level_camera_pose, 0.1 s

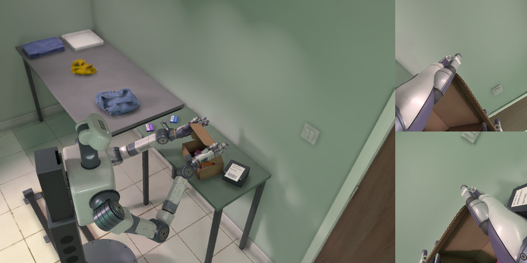R 162 1221 1390, 6 -23 97, 99 -10 -8, 29, tips 55 104 74, 27 143 97, 4 153 102, -18 145 97, -38 126 82. L 123 1221 1467, 83 -23 -51, -51 10 -86, 28, tips 55 -104 74, 27 -143 97, 4 -150 106, -18 -145 98, -38 -125 82. Base. Camera 2242, 6 64 77, 100 -9 0
R541805597506477597599490492029t500500500i500500500m500500500r500500500l500500500 L531805617583477449449510414028t500500500i500500500m500500500r500500500l500500500 B500500500

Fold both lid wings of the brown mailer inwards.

R536808596501473596599489496030l497496504 L527808614579473445446512417029m500496495l497504504
